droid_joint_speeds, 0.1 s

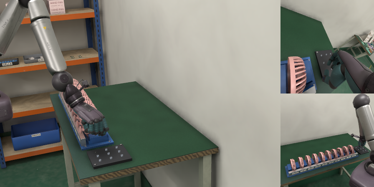R joints 16 42 -36 123 -29 -14 59, 347 -337 843, -1 1 -100, 42 -91 -2, 6, tips 17 32 106, 18 62 107, 7 44 74, -10 40 66, -22 39 59. Torso joints 676. Base. Camera -249 -1376 1408, 58 74 -32, 77 -63 -5

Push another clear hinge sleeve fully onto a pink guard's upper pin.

[0.05, 0.43, 0.06, -0.33, 0.11, -0.08, 0.09, 0.94, 0.000, 0.000, 0.000, 0.000, 0.000, 0.000, 0.000, 0.000, 0.000, 0.000, 0.000, 0.000, 0.000, 0.000, 0.000, -0.006, 0.000, 0.000, 0.00]
